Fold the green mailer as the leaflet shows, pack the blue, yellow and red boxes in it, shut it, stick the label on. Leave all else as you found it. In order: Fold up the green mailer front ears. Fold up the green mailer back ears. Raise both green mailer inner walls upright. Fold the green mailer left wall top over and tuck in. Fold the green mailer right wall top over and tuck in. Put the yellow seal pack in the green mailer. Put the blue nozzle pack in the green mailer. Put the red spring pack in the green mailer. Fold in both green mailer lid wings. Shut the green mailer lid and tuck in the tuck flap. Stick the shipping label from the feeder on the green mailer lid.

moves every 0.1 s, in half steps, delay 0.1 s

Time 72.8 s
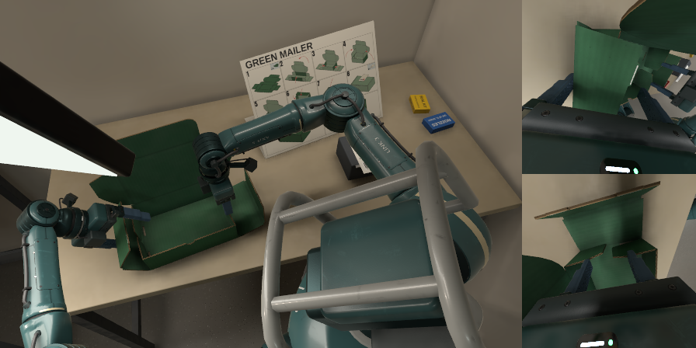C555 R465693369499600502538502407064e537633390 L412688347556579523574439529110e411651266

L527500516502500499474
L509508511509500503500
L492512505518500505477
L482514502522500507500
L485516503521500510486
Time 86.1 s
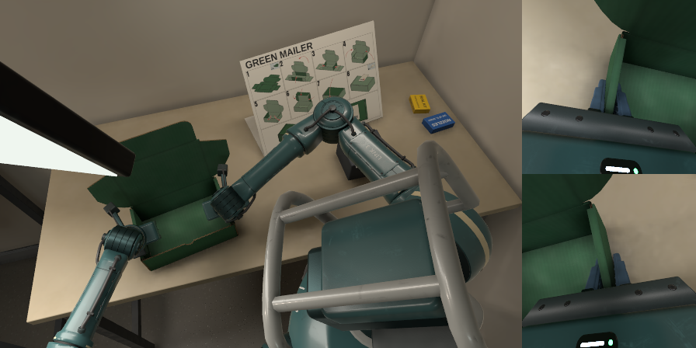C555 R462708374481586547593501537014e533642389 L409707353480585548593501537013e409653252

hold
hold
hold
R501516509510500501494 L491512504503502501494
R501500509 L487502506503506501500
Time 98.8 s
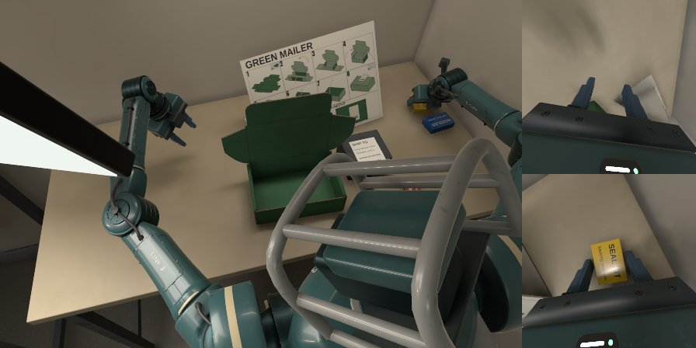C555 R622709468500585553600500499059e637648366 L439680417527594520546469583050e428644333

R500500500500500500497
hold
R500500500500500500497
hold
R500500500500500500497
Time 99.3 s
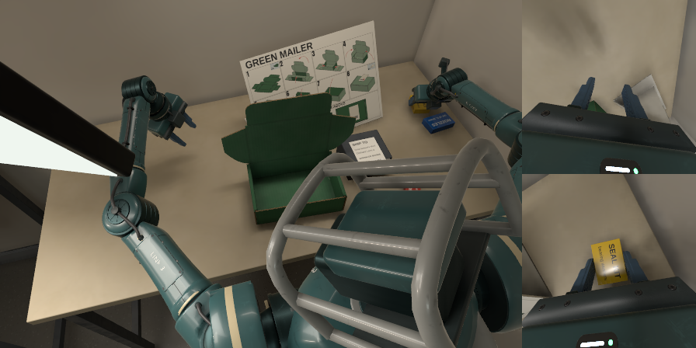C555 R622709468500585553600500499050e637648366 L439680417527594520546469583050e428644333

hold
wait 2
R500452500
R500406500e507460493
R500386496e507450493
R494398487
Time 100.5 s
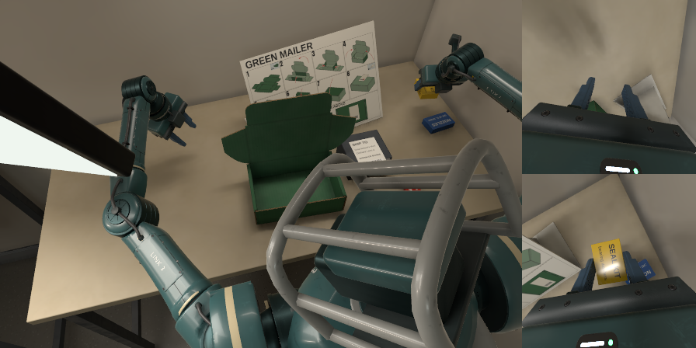C555 R614682454500585553600500500049e646637358 L439679417527594520546469583050e428644333

R446504399500496500500
R444504398
R444504398498496501500
R444504398498496501500
R446502399500496500500
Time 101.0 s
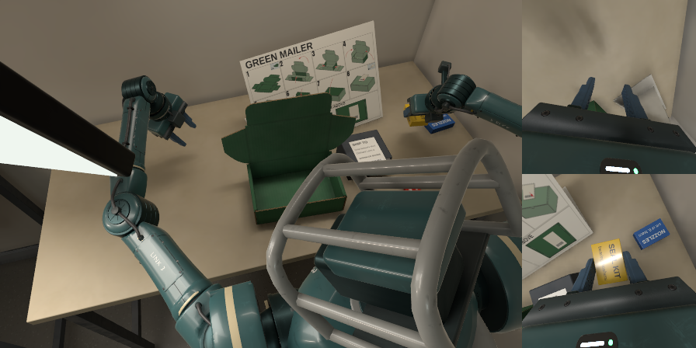C555 R600682428498585553600500504049e655639347 L439680417527594520546469583050e428644333

R445502400e510498486
R445504400498496501500e503494493
R443504401e498490501
R442504407497496499500
R428502423
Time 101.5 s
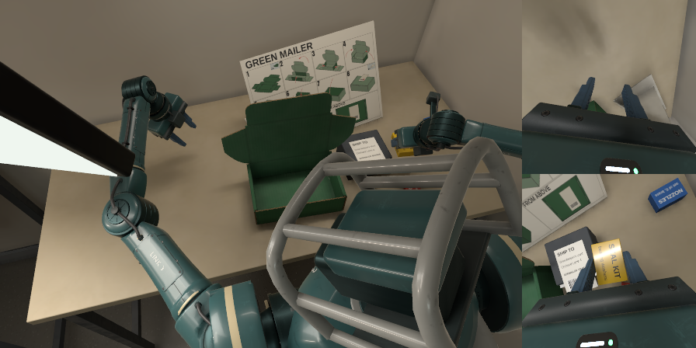C555 R585682402497584554600500506049e658638344 L439680417527594520546469583050e428644333

R415500446498496501500
R400500467498496501500
R391498483500496500500e401460586
R387498487500496500500e389460579
R385496489500496500500e384466568
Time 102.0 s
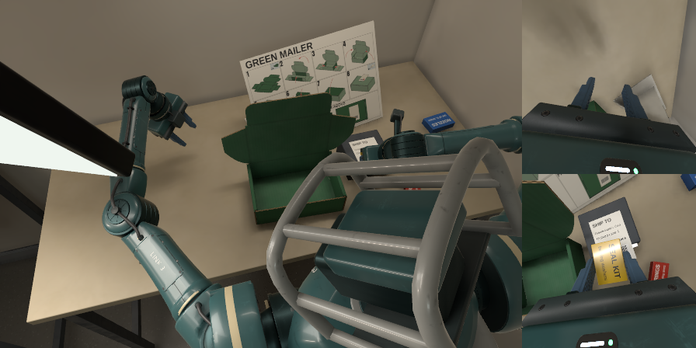C555 R560682391495585553600500509049e641631361 L439680417527594520546469583050e428644333

R388496489498496501500e383474555
R386496490500496500500
R386496490500496500500
R385496489500494500500
R387496487
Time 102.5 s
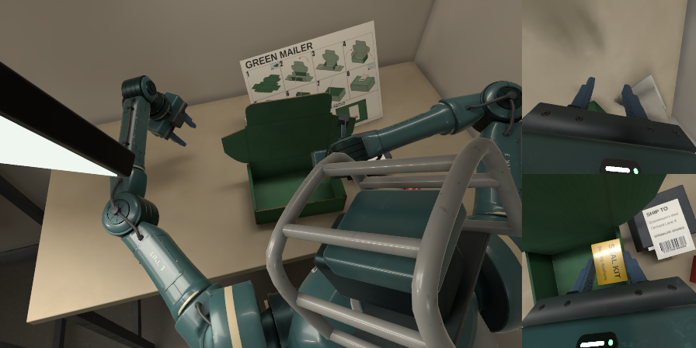C555 R530681388494585553599499512049e610624375 L439680417527594520546469583050e428644333

R395496489501496502500
R434498493
R477498498
hold
hold
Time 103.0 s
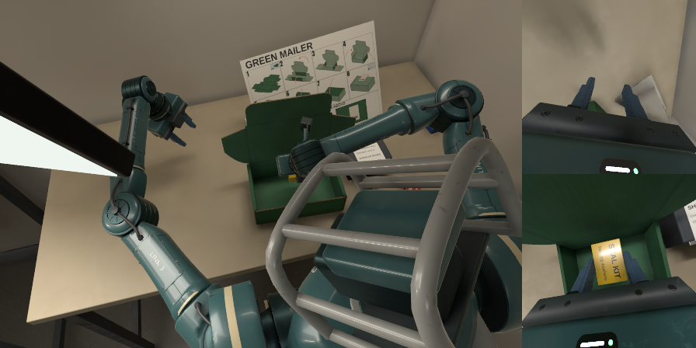C555 R513681386493585553599499514049e589623377 L439679417527594520546469583050e428644333

R500500500
hold
R499520503
R498554504
R496580505
R496588505
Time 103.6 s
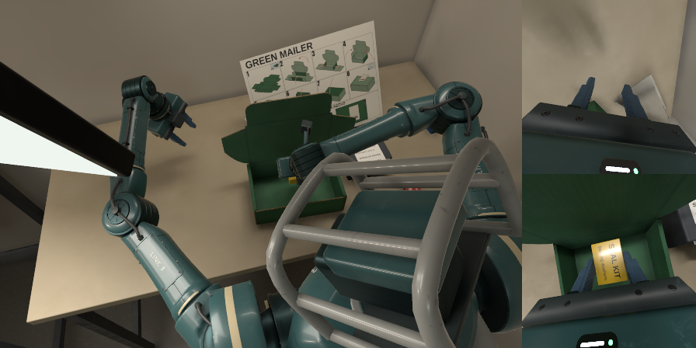C555 R513686387492585553599500515049e588626378 L439679417527594520546469583050e428644333

R497580507
R498568504498500501500
R499552503
R500538500
R500524500
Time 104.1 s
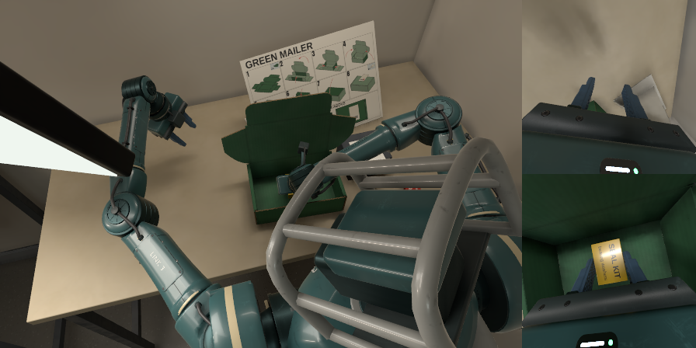C555 R512705388492585552599500515049e586636380 L439680417527594520546469583050e428644333

R500510500
R500502500
hold
hold
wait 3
R500500500500500500513
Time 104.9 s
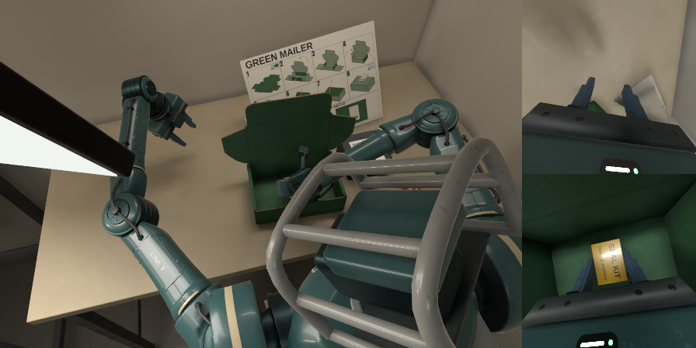C555 R512708388492585552599500515049e585638380 L439680417527594520546469583050e428644333

hold
hold
R500498500
hold
R500496500
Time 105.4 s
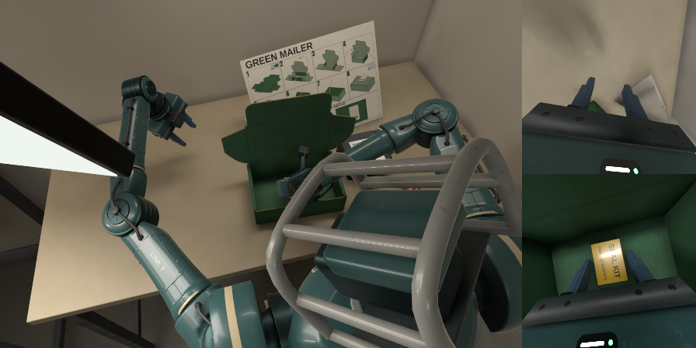C555 R512708388492585552599500515062e585638380 L439680417527594520546469583050e428644333

R500472500
R500430500
R502398499
R505390497
R513410494498506501504
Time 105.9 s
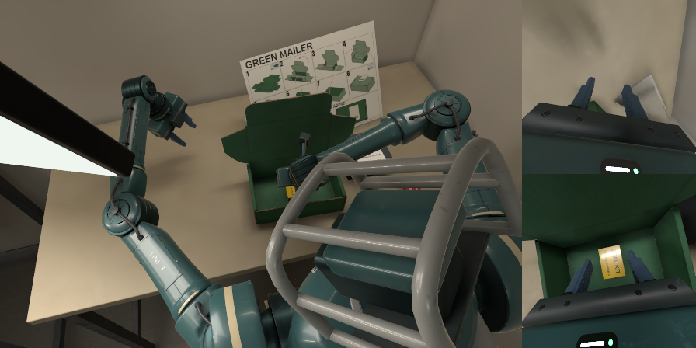C555 R512692388492585552599500515062e587631379 L439679417527594520546469583050e428644333

R522442490495516503500
R527468487492526505504
R531484485488532508500
R534494483488536508504
R537500480487536509500e518498498
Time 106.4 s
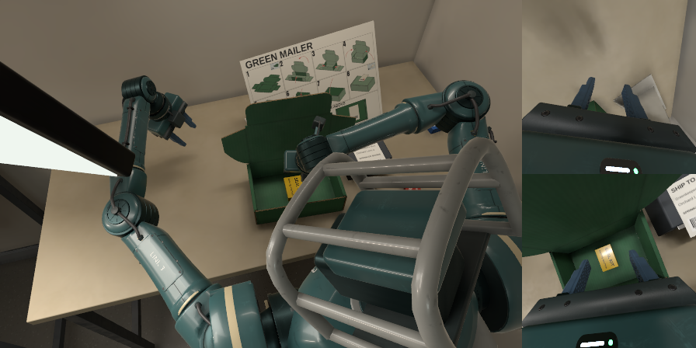C555 R519680384498588547600506495074e592624377 L439680417527594520546469583050e428644333

R537500480487538509504e522496498
R539500479487538509500
R539500479487536509504
R538502478487536509500
R538502478488536508504
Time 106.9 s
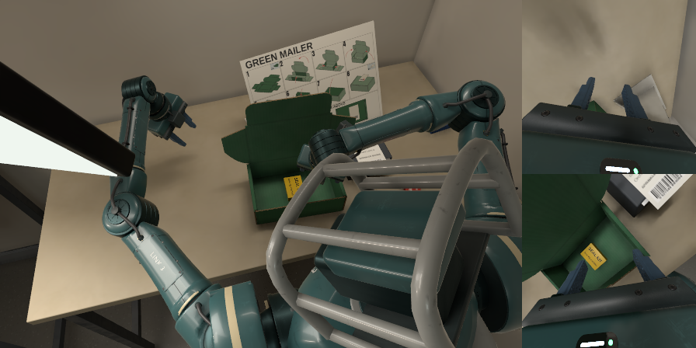C555 R529680379504593536591511461082e599624377 L439679417527594520546469583050e428644333

R538502478488536508500
R537500480487536509504
R537500480487536509500
R536500479487536509504
R537500476487536509500
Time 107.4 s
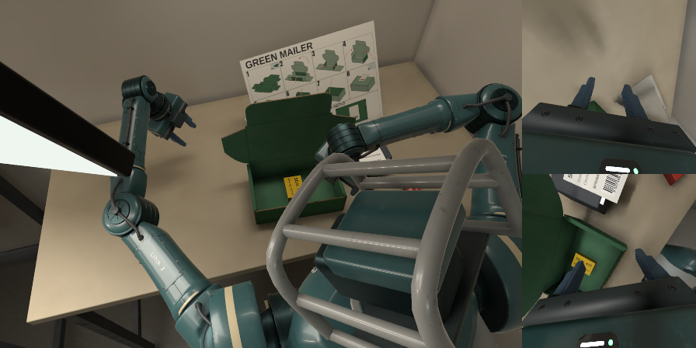C555 R539681373507597523572511432094e608626376 L439679417527594520546469583050e428644333

R538500478487536509503
R536500479485536507500
R536500479485536507504
R535500477487536509500
R535500477487536509504
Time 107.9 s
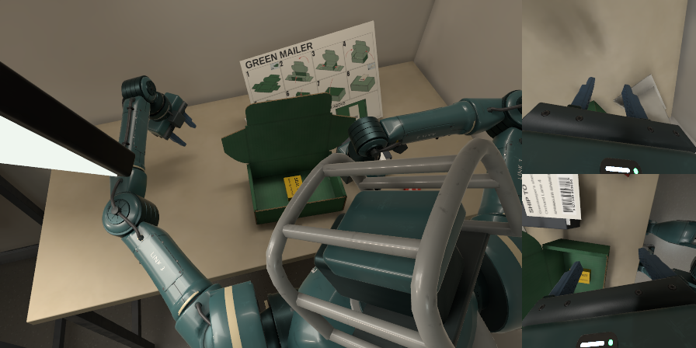C555 R548680367505600508545506411101e619629373 L439680417527594520546469583050e428644333

R536500479487536509500
R528500484490528507500e542504480
R513500491495514503500e521498489
hold
hold
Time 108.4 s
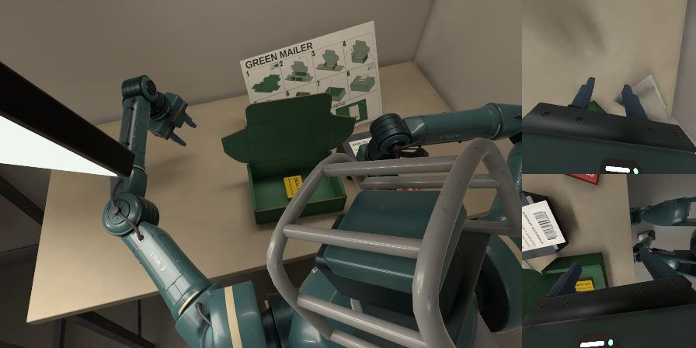C555 R555680363500600500523500403105e630630369 L439679417527594520546469583050e428644333

hold
B495501500
B483503501
B469506501
B462507502
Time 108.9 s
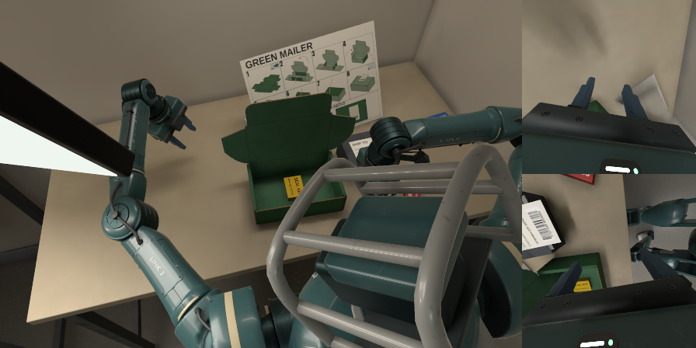C555 R555681359500600499524499403105e630630366 L439680413527594519546470584050e428644330

B466507502
B480504501
hold
hold
hold
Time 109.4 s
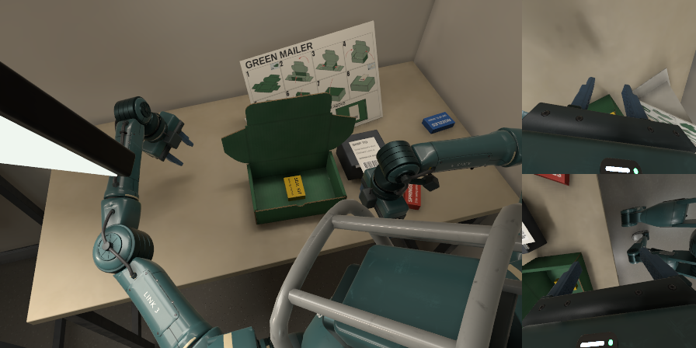C555 R555680347500600500524500403105e630630353 L439679400527594520545469584050e429644316

hold
hold
hold
R525502539503514505500 L511494498493490490497
R547504577505528511500 L521488496489478479495
R561506594507536515500 L527484494485474474500
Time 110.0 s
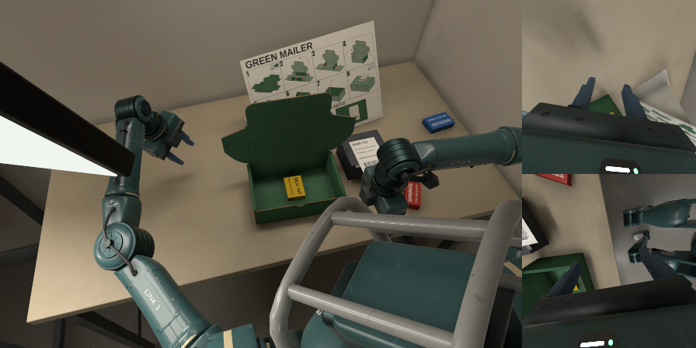C555 R557680350499600501521501402105e633631352 L439679400529594519542470585047e429644317

R559506595509536513500 L526486493485474474497
R558504593508536512500 L524484494485474474500
R558504593506536513500 L526484495485474474497
R559504595509536513500 L526484495485474474500
R559504595509534513500 L524486496485474474497
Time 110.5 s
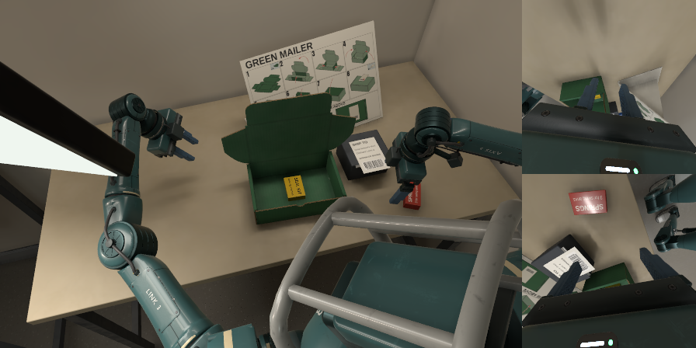C555 R573682375488599509487507401105e648638341 L446675399547587516513475596039e430645317

R561502594509534513500e521504477 L524484496485474474500
R563502593508536512500 L524484496485474474497
R567500588509536513500 L524482496485474474500
R569500584509536513500 L523482499485474474500
R571498583509536513500 L521482503485474474500
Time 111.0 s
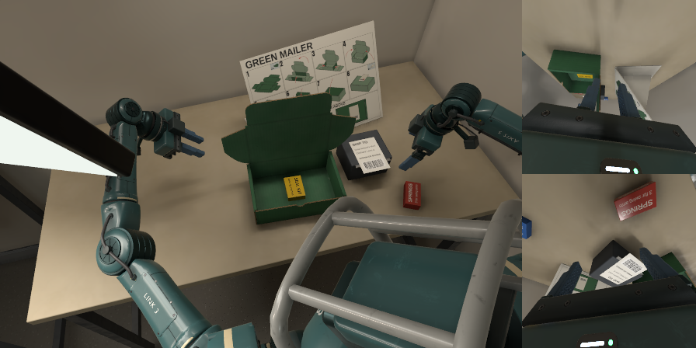C555 R590683399481596521456510411105e653641336 L453671398562576518485489598033e428648316

R569498581507536515500 L517482508486476475500
R566498576508534512500 L513470527492484484500
R562498570507532510500 L512458547497494492497
R560498571508530512500 L511460546
R567500578508532512500
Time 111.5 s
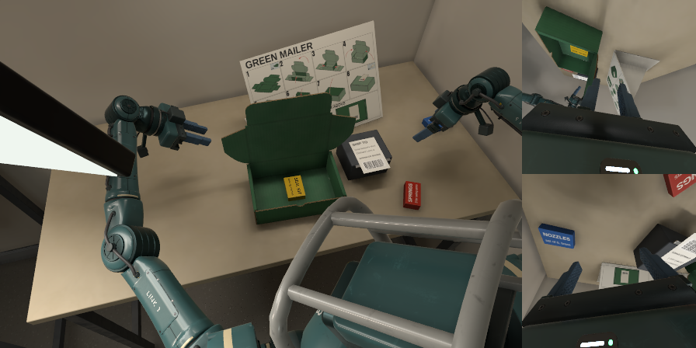C555 R608682420479592533429509430105e654642335 L457663403571567523468502595030e432646319

R569506577508536512500
R566514576509536513500 L497502499
R560536571509536513500
R556562564509536513500e480514518
R538560544507528510500e487512513
